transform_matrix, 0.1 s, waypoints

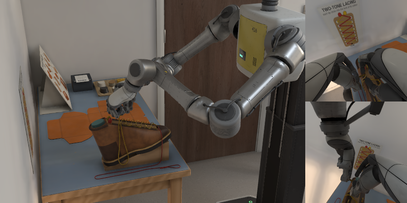R 690 22 267, 39 36 -85, 91 0 42, 4, tips 17 36 122, 19 65 124, 7 47 80, -11 44 71. L 696 49 254, -18 -32 -93, -98 -1 19, 0, tips 19 -44 123, 20 -57 124, 7 -48 70, -11 -45 62. Base. Camera 941 1406 935, -24 -88 -41, -96 27 -2
right matrix: -0.153 0.908 0.390 0.690 0.933 0.003 0.360 0.022 0.326 0.419 -0.847 0.267; gripper: 0.004; thumb: 0.017 0.036 0.122; index: 0.019 0.065 0.124; middle: 0.007 0.047 0.080; ring: -0.011 0.044 0.071
left matrix: 0.071 -0.981 -0.178 0.696 -0.949 -0.012 -0.315 0.049 0.308 0.192 -0.932 0.254; gripper: 0.000; thumb: 0.019 -0.044 0.123; index: 0.020 -0.057 0.124; middle: 0.007 -0.048 0.070; ring: -0.011 -0.045 0.062
base: 0.000 0.000 0.000

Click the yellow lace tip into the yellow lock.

right matrix: -0.154 0.908 0.389 0.695 0.933 0.004 0.359 0.027 0.325 0.419 -0.848 0.256; thumb: 0.017 0.035 0.122; index: 0.019 0.064 0.124; middle: 0.007 0.047 0.079
left matrix: 0.070 -0.983 -0.172 0.696 -0.950 -0.013 -0.313 0.049 0.305 0.186 -0.934 0.254; gripper: 0.001; thumb: 0.019 -0.049 0.120; index: 0.020 -0.053 0.122
